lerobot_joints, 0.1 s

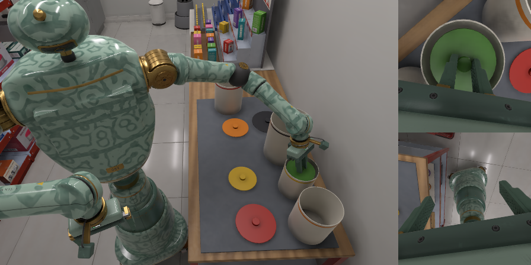R joints 104 19 -104 101 -108 94 -128, 409 -40 348, 0 0 -100, 0 -100 0, 110. L joints -7 73 -5 70 94 -61 15, 361 677 160, 32 11 -94, 30 -95 0, 23. Torso joints 490. Base. Camera 735 101 982, -64 25 -72, 39 92 -4
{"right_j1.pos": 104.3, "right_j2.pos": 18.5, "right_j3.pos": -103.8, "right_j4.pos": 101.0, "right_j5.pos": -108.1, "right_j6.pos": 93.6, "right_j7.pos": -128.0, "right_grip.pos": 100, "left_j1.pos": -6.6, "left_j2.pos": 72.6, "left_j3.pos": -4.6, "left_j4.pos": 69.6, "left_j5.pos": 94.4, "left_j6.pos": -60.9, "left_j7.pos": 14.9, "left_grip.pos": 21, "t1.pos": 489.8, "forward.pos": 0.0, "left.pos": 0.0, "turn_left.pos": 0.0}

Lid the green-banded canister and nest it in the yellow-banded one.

{"right_j1.pos": 104.3, "right_j2.pos": 18.6, "right_j3.pos": -103.8, "right_j4.pos": 101.1, "right_j5.pos": -108.1, "right_j6.pos": 93.6, "right_j7.pos": -128.0, "right_grip.pos": 100, "left_j1.pos": -6.4, "left_j2.pos": 72.4, "left_j3.pos": -4.7, "left_j4.pos": 69.4, "left_j5.pos": 94.4, "left_j6.pos": -60.9, "left_j7.pos": 14.8, "left_grip.pos": 30, "t1.pos": 489.8, "forward.pos": 0.0, "left.pos": 0.0, "turn_left.pos": 0.0}
